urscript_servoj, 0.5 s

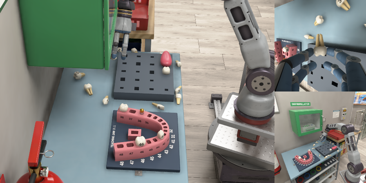R joints 78 22 87 32 74 66, 556 -529 126, 50 10 -86, -77 -40 -49, 26, tips 19 -21 146, 18 21 147, -18 15 145, -18 -17 146. Torso joints 166. Base. Camera 1925 143 1100, -73 -32 -60, -41 91 3
servoj([1.3688, 0.3831, 1.5126, 0.5591, 1.2886, 1.1585])
rq_move(203)
set_thumb([0.019, -0.021, 0.146])
set_index([0.018, 0.021, 0.147])
set_middle([-0.018, 0.015, 0.145])
set_ring([-0.018, -0.017, 0.146])
set_torso([0.166])
set_base([0.000, 0.000, 0.0000])

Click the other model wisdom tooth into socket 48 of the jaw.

servoj([1.2672, 0.2330, 1.7980, 0.8909, 1.2651, 1.3933])
rq_move(233)
set_thumb([0.019, -0.018, 0.146])
set_index([0.018, 0.016, 0.145])
set_middle([-0.018, 0.014, 0.146])
set_ring([-0.018, -0.017, 0.145])
set_base([0.000, 0.000, -0.0001])
